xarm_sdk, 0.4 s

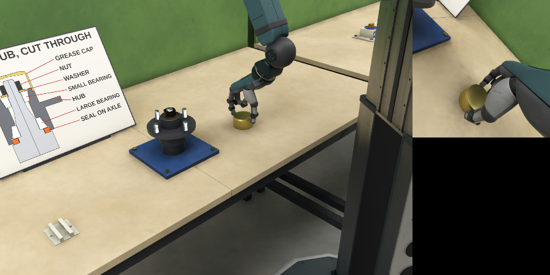R 244 -249 33, 0 0 -100, 55 -83 0, 39, tips 15 9 124, 15 83 125, 7 44 74. Base. Camera 496 824 599, -12 -86 -50, -99 16 -5
arm.set_servo_cartesian([244.0, -248.6, 33.5, 179.9, 0.0, 33.6])
arm.set_gripper_position(348)
arm.move_thumb(15.2, 9.3, 124.2)
arm.move_index(15.2, 83.3, 125.1)
arm.move_middle(6.6, 44.0, 74.2)
base.move(0.0, 0.0, 0.0)

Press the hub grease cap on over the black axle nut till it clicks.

arm.set_servo_cartesian([243.9, -248.6, 30.9, 179.9, 0.0, 33.6])
arm.set_gripper_position(173)
arm.move_thumb(17.1, 37.0, 119.2)
arm.move_index(18.1, 54.8, 119.6)
arm.move_middle(6.6, 43.9, 71.6)
base.move(-0.1, 0.0, 0.0)
